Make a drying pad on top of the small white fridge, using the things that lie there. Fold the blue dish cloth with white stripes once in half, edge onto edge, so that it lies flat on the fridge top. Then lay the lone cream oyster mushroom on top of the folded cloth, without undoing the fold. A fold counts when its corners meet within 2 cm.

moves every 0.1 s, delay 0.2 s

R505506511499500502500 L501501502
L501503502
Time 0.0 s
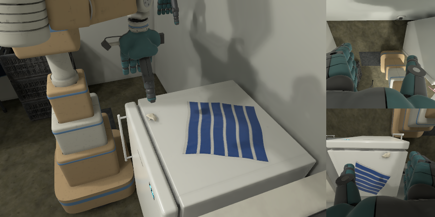C540 R484608415504600499467503594157t500404681i543593684m514593684r486593684l457593684e437527355 L511617602500600500533500406156t500597680i543407683m514407683r486407683l457407683e433578591

R506507514501500502500 L503504501
R506506513501499502500 L503503502
R505506514501498502500
R504507515502497502500
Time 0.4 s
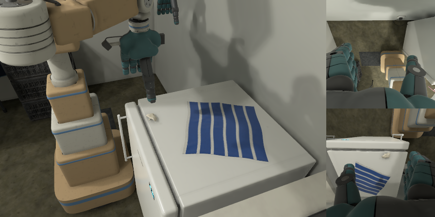C540 R483609415501600499467501594157t500404681i543593684m514593684r486593684l457593684e437535355 L511617602500600500533500406156t500597680i543407683m514407683r486407683l457407683e433578591

R504507515504496502500
R503508516505495502500
R503508517505494502500
R504508518506493502500
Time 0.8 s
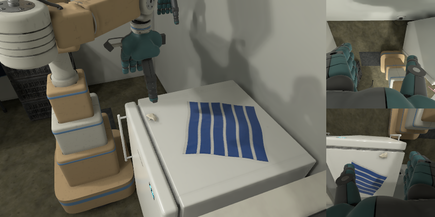C540 R484610417499600504462497592157t500404681i543593684m514593684r486593684l457593684e437536355 L511617602500600500533500406156t500597680i543407683m514407683r486407683l457407683e433578592

R505508519507493502500
R505508519508492502500
R505508520509491502500
R506507520510491501500
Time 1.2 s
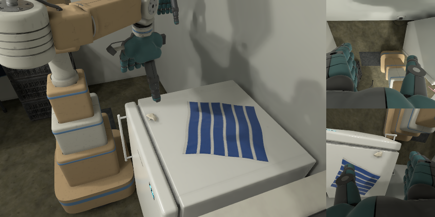C540 R484611422497599513452487587157t500404681i543593684m514593684r486593684l457593684e436536355 L511617602500600500533500406156t500597680i543407683m514407683r486407683l457407683e433578592

R507507520510491500500
R508506520511490498500
R508506521512490497500 L502503502
R509505520512490497500
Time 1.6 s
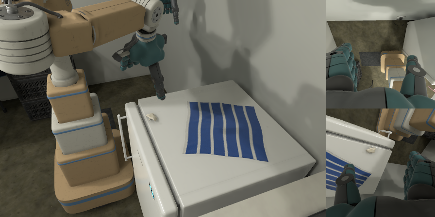C540 R485613427494596527440475576157t500404681i543593684m514593684r486593684l457593684e435539354 L511617602500600500533500406156t500597680i543407683m514407683r486407683l457407683e433578592

R511504520513490496500
R513504519514490494500
R514503518514490492500
R515502518514491491500
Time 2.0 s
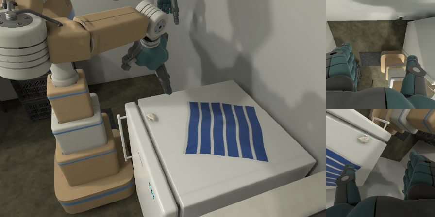C540 R489613434495589545428466560157t500404681i543593684m514593684r486593684l457593684e433541354 L511617602500600500533500406156t500597680i543407683m514407683r486407683l457407683e433578592

R517501516514492489500
R519500514514493487500
R521499513514494485500
R525497512514496484500
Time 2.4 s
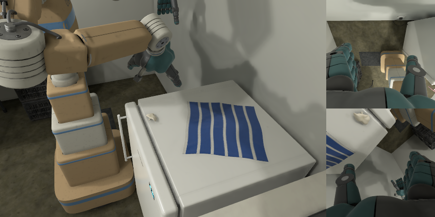C540 R495612439501578563415467541157t500404681i543593684m514593684r486593684l457593684e431545353 L511617602500600500533500406156t500597680i543407683m514407683r486407683l457407683e433578591

R529495510515499482500
R534491509515502480500
R541486508515507479500
R552478506517514478500
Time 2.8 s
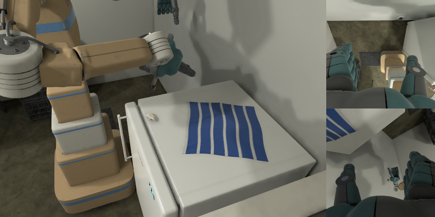C540 R507609443516559579407483531157t500404681i543593684m514593684r486593684l457593684e428551353 L511617602500600500533500406156t500597680i543407683m514407683r486407683l457407683e433578591

R561470500519522480500
R563466493519527486500
R562468486519530493500
R557474481520530498500
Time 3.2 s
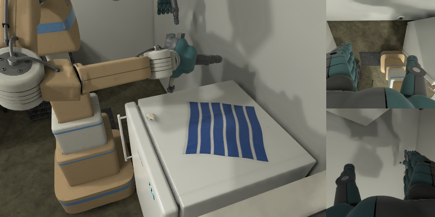C540 R530596441550527582415500552157t500404681i543593684m514593684r486593684l457593684e425560355 L511617602500600500533500406156t500597680i543407683m514407683r486407683l457407683e433578592

R548484477520530503500
R542493476518530509500
R537504479516527515500
R529515481514524518500
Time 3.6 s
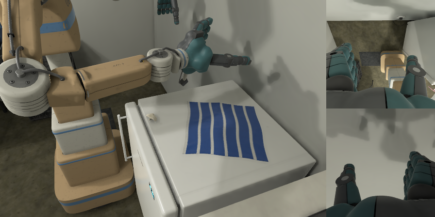C540 R552584428583507556446481582157t500404681i543593684m514593684r486593684l457593684e425568357 L511617602500600500533500406156t500597680i543407683m514407683r486407683l457407683e433578592

R520522481513522519500
R511528481510520520500
R504534484505517521500
R499536486499514521500
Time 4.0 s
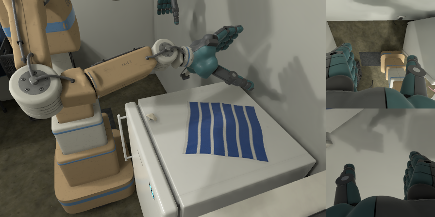C540 R562592416593525526487455588157t500404681i543593684m514593684r486593684l457593684e428574361 L511617602500600500533500406156t500597680i543407683m514407683r486407683l457407683e433578592

R495536485495511522500
R492533484491507522500
R491529482487504522500
R490524481484501522500
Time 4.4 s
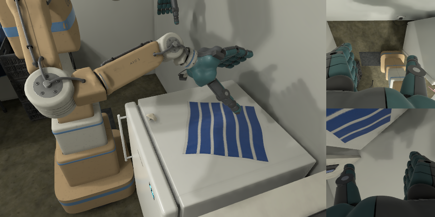C540 R560608406584554506520458589157t500404681i543593684m514593684r486593684l457593684e433578365 L511617602500600500533500406156t500597680i543407683m514407683r486407683l457407683e433578591

R490520481483497522500
R490515481483494522500
R490510484484492522500
R490507489486489521500
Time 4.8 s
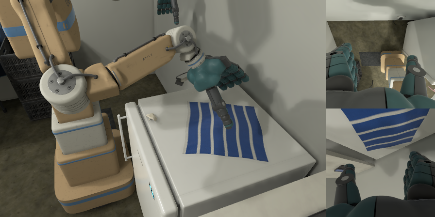C540 R555617396563577490528489595157t500404681i543593684m514593684r486593684l457593684e440578369 L511617602500600500533500406156t500597680i543407683m514407683r486407683l457407683e433578591

R490504494489487519500
R491502498492487518500
R492501502494486517500
R494501506496485515500
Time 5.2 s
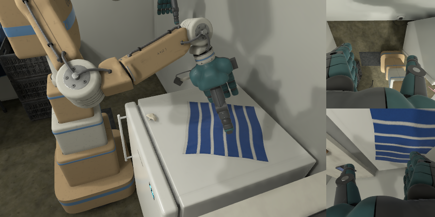C540 R550619390540590483510514599157t500404681i543593684m514593684r486593684l457593684e449577373 L511617602500600500533500406156t500597680i543407683m514407683r486407683l457407683e433578592

R495500508497485514500
R495499510499485513500
R496499511500486511500
R497499512501486510500
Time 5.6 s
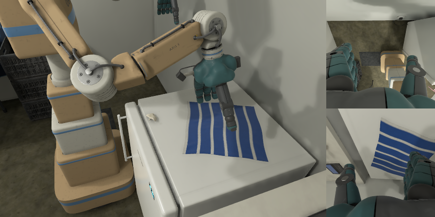C540 R546619391522596486484518597157t500404681i543593684m514593684r486593684l457593684e456577378 L511617602500600500533500406156t500597680i543407683m514407683r486407683l457407683e433578592

R498499513502486508500
R498499514502487507500
R498499513502488506500
R499498513502489506500
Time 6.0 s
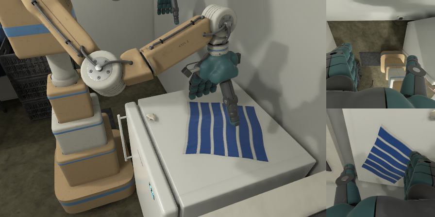C540 R544618396511599492461512591157t500404681i543593684m514593684r486593684l457593684e461576383 L511617602500600500533500406156t500597680i543407683m514407683r486407683l457407683e433578592

R500498512502490505500
R500499511502491504500
R499500509502493503500
R499500508502494503500
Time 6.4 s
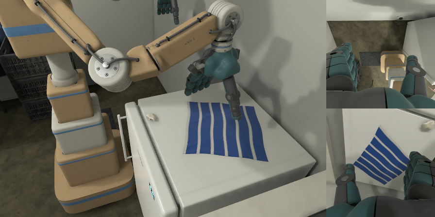C540 R544617400504600497445505583157t500404681i543593684m514593684r486593684l457593684e465576386 L511617602500600500533500406156t500597680i543407683m514407683r486407683l457407683e433578592

R500499508502495502500
R500500507501496502500
R500501505
R500501503500499501500
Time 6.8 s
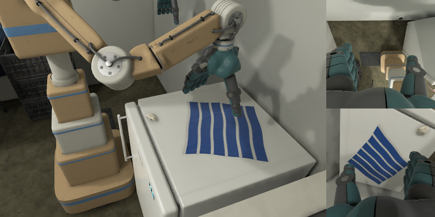C540 R543616402501600500438501578157t500404681i543593684m514593684r486593684l457593684e466575388 L511617602500600500533500406156t500597680i543407683m514407683r486407683l457407683e433578592

hold
hold
hold
hold
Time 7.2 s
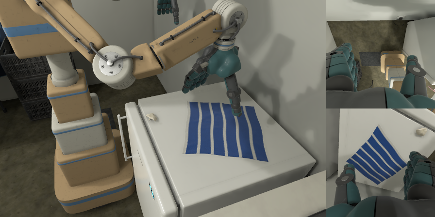C540 R543616403500600500437500577157t500404681i543593684m514593684r486593684l457593684e467575389 L511617602500600500533500406156t500597680i543407683m514407683r486407683l457407683e433578592

hold
R500501504
R501502506
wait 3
R500502503 L501503501
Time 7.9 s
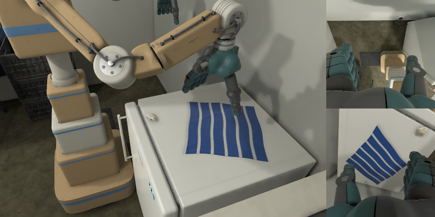C540 R543616404500600500437500577157t500404681i543593684m514593684r486593684l457593684e467575389 L511617602500600500533500406156t500597680i543407683m514407683r486407683l457407683e433578592

R500507503e498500493 L501508501e509505484
R500515503e498508493 L501517502e509514484
R500522503e498515493 L501525502e509520484
R500526503e497517493 L501528502e508522484
R500525502e497516494 L501526501e508521484
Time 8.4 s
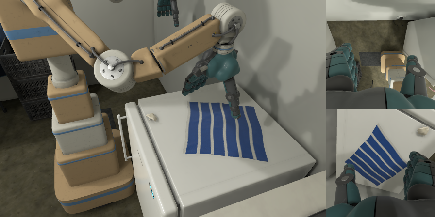C540 R543621404500600500437500577157t500404681i543593684m514593684r486593684l457593684e467578389 L511621602500600500533500406156t500597680i543407683m514407683r486407683l457407683e433581591

R500522502e498515493 L501523501e509520485
R500520502e499514493 L501521502e510519485
R500520503e499515494 L501522502e509519486
R501520503e499515494 L501521502e509519486
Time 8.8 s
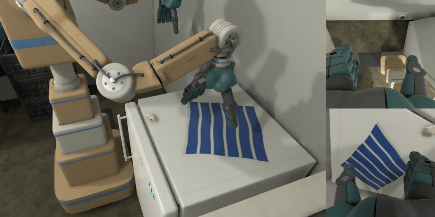C540 R543631403500600500437500577157t500404681i543593684m514593684r486593684l457593684e467588389 L511632602500600500533500406156t500597680i543407683m514407683r486407683l457407683e433591591

R501517503e499514493 L501519502e510519486
R500511502e500509492 L501512502e511514487
R500504502 L501505501
hold
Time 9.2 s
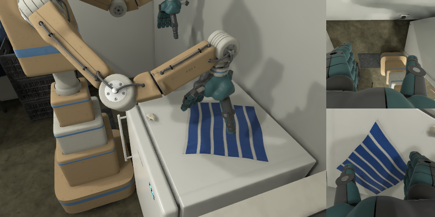C540 R543638404500600500437500577157t500404681i543593684m514593684r486593684l457593684e467596389 L511639602500600500533500406156t500597680i543407683m514407683r486407683l457407683e433600591

hold
hold
hold
R505508506t500505500i500495500m500495500r500495500l500495500
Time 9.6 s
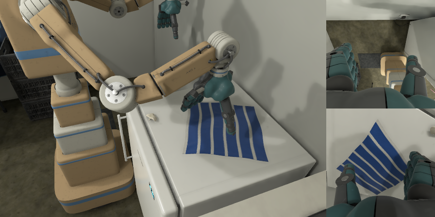C540 R543638403500600500437500577157t500404681i543593684m514593684r486593684l457593684e467597388 L511639602500600500533500406156t500597680i543407683m514407683r486407683l457407683e433601592

R510515508
R513519510
R514520510t500503500i500496500m500496500r500496500l500496500
R515522511500500500500t500501500i500499500m500499500r500499500l500499500
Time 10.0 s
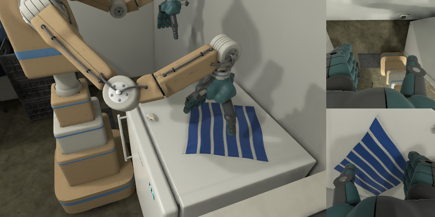C540 R546642405500600500437500577155t500408681i543589684m514589684r486589684l457589684e469599391 L511639602500600500533500406156t500597680i543407683m514407683r486407683l457407683e433601592

R514523510t500510503i500496501m500496501r500496501l500496501
R512523509500499500500t500501500i500501500m500501500r500501500l500501500
R510522508t500508503i500497501m500497501r500497501l500497501
R506520506500500500500t500498498i500500499m500500499r500500499l500500499
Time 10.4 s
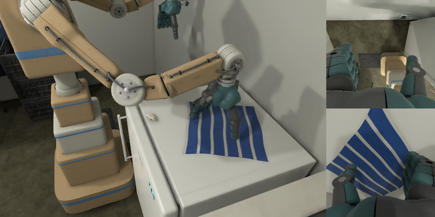C540 R552652408499600501437499577147t500413682i543585684m514585684r486585684l457585684e472602400 L511639602500600500533500406156t500597680i543407683m514407683r486407683l457407683e433601592

R502516504t500503500i500499500m500499500r500499500l500499500
R500512502t500511502i500496501m500496501r500496501l500496501
R498511502t500499500i500499500m500499500r500499500l500499500
R498510503t500496498i500501499m500501499r500501499l500501499
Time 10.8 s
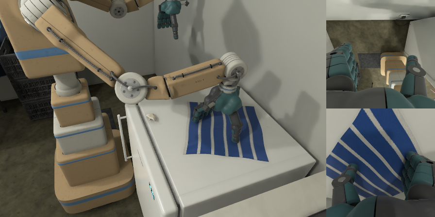C540 R555659410499600501437499577145t500414682i543585684m514585684r486585684l457585684e474604405 L511639602500600500533500406156t500597680i543407683m514407683r486407683l457407683e433601592

R498510503t500495498i500502499m500502499r500502499l500502499
Rt500496498i500502499m500502499r500502499l500502499
Rt500497498
Rt500498499
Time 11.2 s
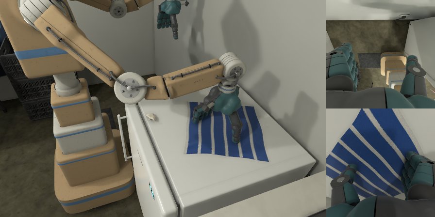C540 R555659410500600500436500577147t500412681i543585684m514585684r486585684l457585684e474604405 L511639602500600500533500406156t500597680i543407683m514407683r486407683l457407683e433601591

R497508502501501501500i500501500m500501500r500501500l500501500
R495506500501505501500
R493504498501508501500
R492504498501511501500t500501500
R491504498501513501500t500501501l500499500
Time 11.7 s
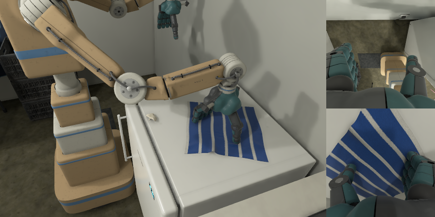C540 R555659409500600500439499579151t500410679i543586683m514586683r486586683l457586683e473604404 L511639602500600500533500406156t500597680i543407683m514407683r486407683l457407683e433601591

R490504497501514501500t500502501r500499500
R491504497501514501500i500499500m500499500 L501503502
R491504496501514502500t500503501
R491504497501515502500
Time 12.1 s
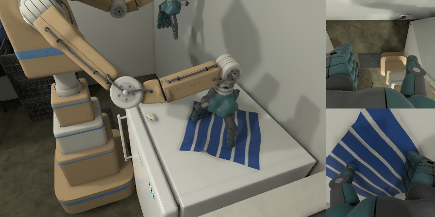C540 R552659408500600501454499589151t500409679i543586683m514586683r486586683l457586683e470605400 L511639602500600500533500406156t500597680i543407683m514407683r486407683l457407683e433601591

R491504497501515501500t500503501
R491504496501515501500t500503502
R492504496501515502500t500503502
R492505497502515502500
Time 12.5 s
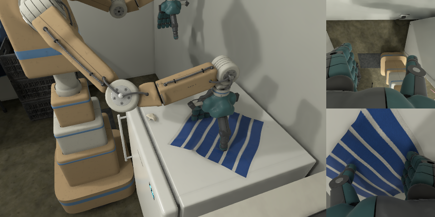C540 R549659405501600500474500597149t500410680i543585683m514585683r486585683l457585683e467606397 L511639602500600500533500406156t500597680i543407683m514407683r486407683l457407683e433601591

R492505497502515501500t500503501
R492505497502514501500
R492505497502513502500
R493505498502513502500t500503501
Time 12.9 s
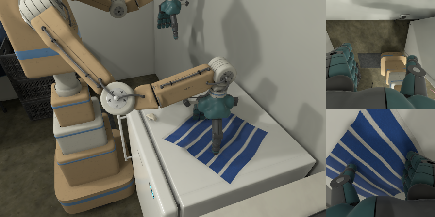C540 R546659403501600500497500600149t500411680i543585683m514585683r486585683l457585683e465606393 L511639602500600500533500406156t500597680i543407683m514407683r486407683l457407683e433601591

R494505498502512501500
R494503499502510501500t500502501
R496493500
R498482502
